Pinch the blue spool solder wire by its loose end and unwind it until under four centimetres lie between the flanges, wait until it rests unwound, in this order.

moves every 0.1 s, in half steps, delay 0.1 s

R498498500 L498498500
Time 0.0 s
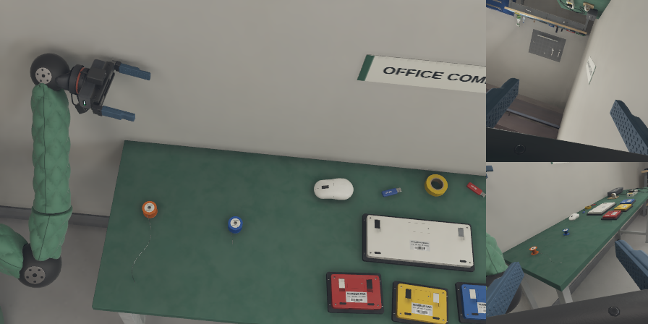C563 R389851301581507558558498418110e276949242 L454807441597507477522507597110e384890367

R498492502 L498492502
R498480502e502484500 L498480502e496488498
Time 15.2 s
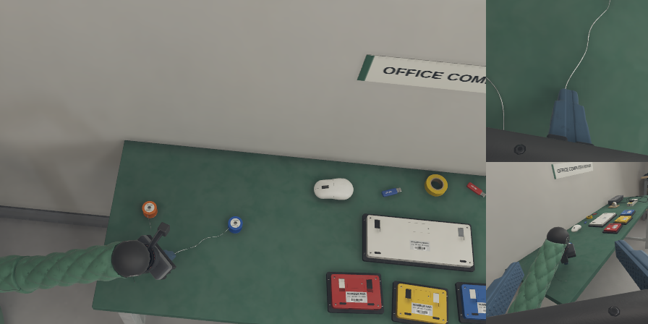C563 R389826301581507558558498418110e277924242 L469902378537587531565500424000e337913367

L498498506
hold
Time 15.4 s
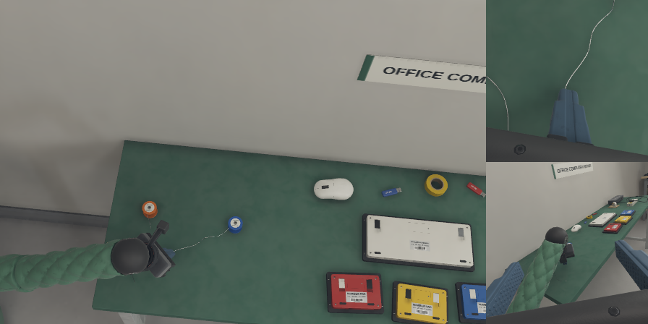C563 R389826301581507558558498418110e277924242 L469902379537587532565500424000e337913367

hold
L498496502500500500522
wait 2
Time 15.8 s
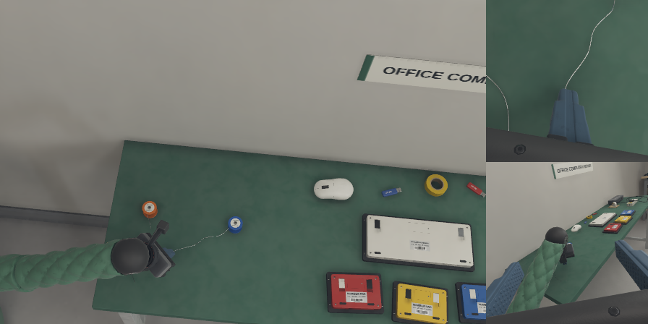C563 R389826301581507558558498418110e277924242 L469902379537587532565500424000e337913368

hold
hold
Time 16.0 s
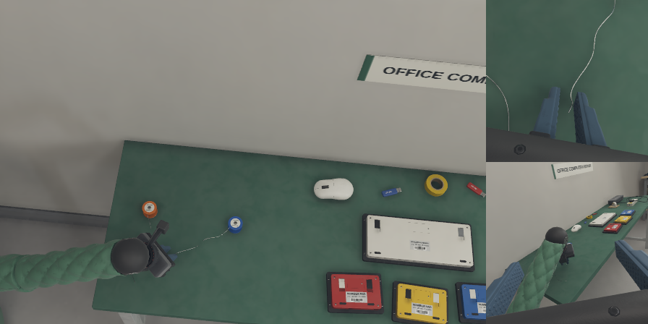C563 R389826301581507558558498418110e277924242 L469902379537587532565500424022e337913368

hold
L498490502500500500513
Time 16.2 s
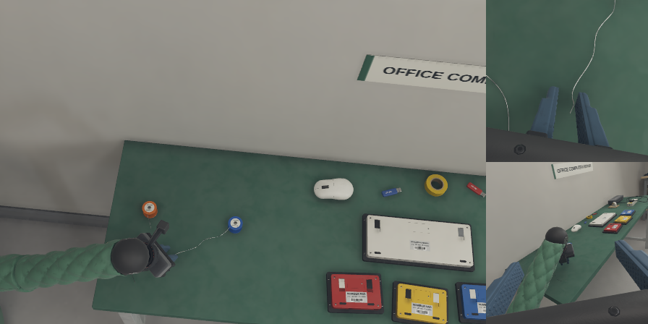C563 R389826301581507558558498418110e277924242 L469902379537587532565500424022e337913368

L496478500500500498500
L488458493502500496535
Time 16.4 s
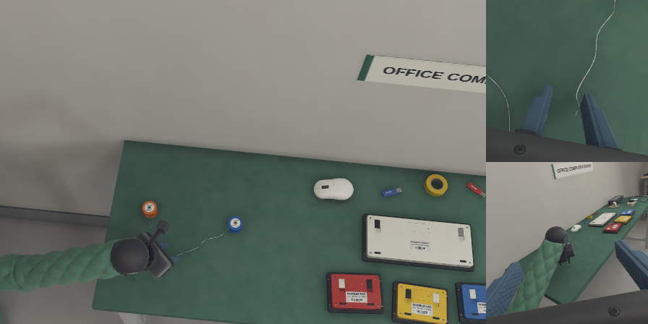C563 R389826301581507558558498418110e277924242 L469901379537587532565500424035e337913367

L481434487504500496500
L473418481506500494540
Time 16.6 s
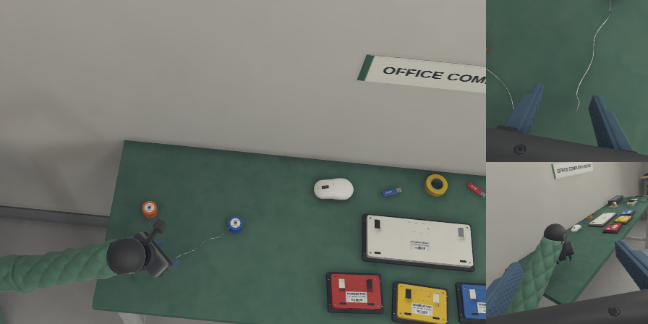C563 R389826301581507558558498418110e277924242 L467896377538586533565500424067e338913367

L467416474504500494540
L469432476504500494500e508494500
